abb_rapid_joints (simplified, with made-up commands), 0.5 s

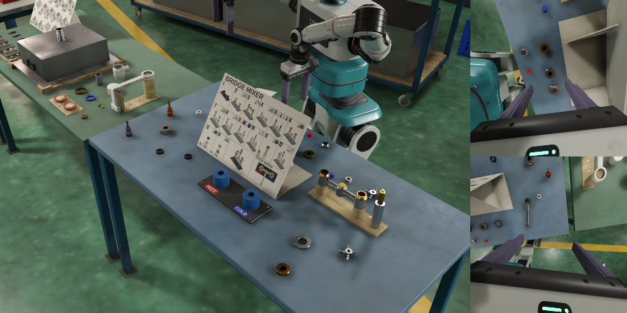R joints 119 62 -88 109 -67 111 -128, 381 -301 339, 0 0 -100, 0 -100 0, 128. L joints 138 36 -126 137 -65 59 6, 291 134 197, 1 -4 -100, 98 22 0, 85. Torso joints 379. Base. Camera 1164 1502 1168, -33 -72 -61, -91 42 0
T_ROB_R: MoveAbsJ [118.5,61.9,-87.6,108.6,-67.1,111.3,-128.5], v10, fine, tool0;
T_ROB_R: g_MoveTo 128.0;
T_ROB_L: MoveAbsJ [137.9,35.9,-126.2,137.1,-65.4,59.2,5.5], v10, fine, tool0;
T_ROB_L: g_MoveTo 84.8;
Set_torso [378.9];
Set_base [0.0,0.0,0.0];

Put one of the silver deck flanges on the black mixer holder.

T_ROB_R: MoveAbsJ [118.5,61.9,-87.6,108.7,-67.1,111.2,-128.4], v10, fine, tool0;
T_ROB_L: MoveAbsJ [117.6,39.2,-127.7,142.2,-106.2,45.2,42.1], v200, fine, tool0;
T_ROB_L: g_MoveTo 80.0;
Set_base [-0.3,0.1,0.0];
